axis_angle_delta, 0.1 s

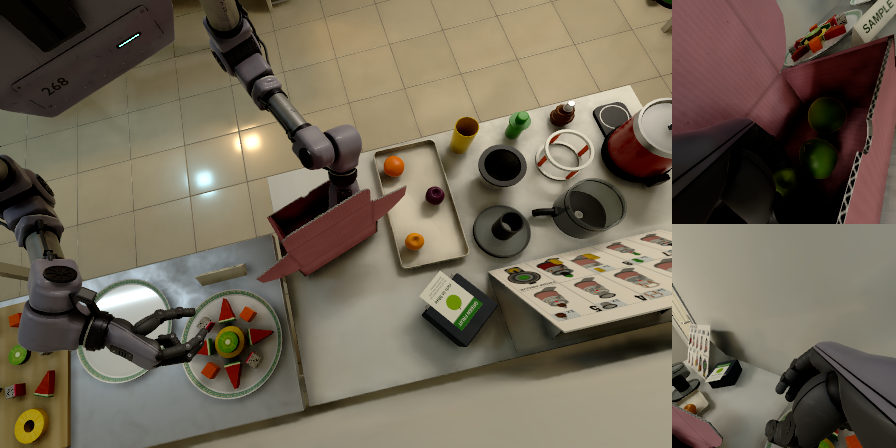R 403 -165 248, 3 77 -64, 100 -4 0, 31, tips 15 24 124, 22 69 125, 5 69 125, -11 40 66, -27 38 60. L 338 200 32, 2 0 -100, -79 62 -1, 37, tips 15 -17 125, 22 -68 125, 5 -70 125, -12 -43 55, -28 -41 50. Base. Camera 625 90 938, -30 10 -95, 58 80 -10

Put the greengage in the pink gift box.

right position: 0.0 0.0 0.0; rotation: 0.35 0.73 -0.58 0.1; gripper: 3.1; thumb: 0.0 0.0 0.0; index: 0.0 0.0 0.1; middle: 0.0 0.0 0.0; ring: 0.0 0.0 0.1; little: 0.0 0.0 0.0
left position: 0.0 0.0 0.0; gripper: 3.9; thumb: 0.0 0.1 0.0; index: 0.0 0.0 0.0; middle: 0.0 0.0 0.0; ring: 0.0 0.0 0.0; little: 0.0 0.0 0.0
